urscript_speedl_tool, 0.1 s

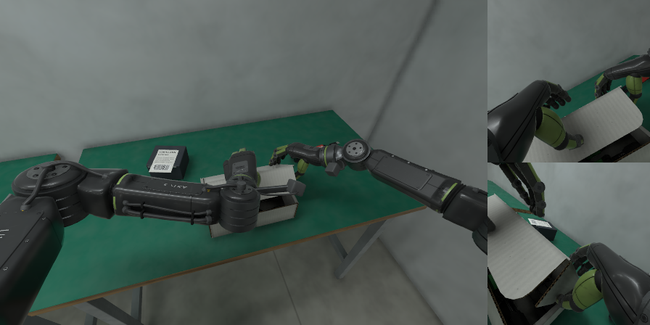R 116 509 480, -48 88 4, -65 -39 65, 56, tips 13 12 124, 21 84 126, 4 81 125, -13 75 122, -27 77 109. L 24 436 397, 18 87 46, 16 43 -89, 65, tips 14 -7 125, 21 -86 126, 4 -87 125, -13 -87 122, -27 -89 109. Base. Head -3 44. Camera 633, 0 70 71, 100 0 0

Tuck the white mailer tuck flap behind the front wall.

speedl(in_tool([-0.001, -0.030, -0.007, 0.08, -0.12, -0.19]), a=5) # right
rq_move(78) # right
set_thumb([0.005, -0.016, 0.000]) # right
set_index([0.000, 0.000, 0.000]) # right
set_middle([0.000, 0.000, 0.000]) # right
set_ring([0.000, 0.026, 0.000]) # right
set_little([0.000, 0.020, 0.000]) # right
speedl(in_tool([-0.024, 0.005, 0.086, 0.00, 0.00, 0.00]), a=5) # left
rq_move(85) # left
set_thumb([0.000, 0.000, 0.000]) # left
set_index([0.000, 0.000, 0.000]) # left
set_middle([0.000, 0.000, 0.000]) # left
set_ring([0.000, 0.000, 0.000]) # left
set_little([0.000, 0.000, 0.000]) # left
set_base([0.000, 0.000, 0.00])
set_head([0.00, 0.00])
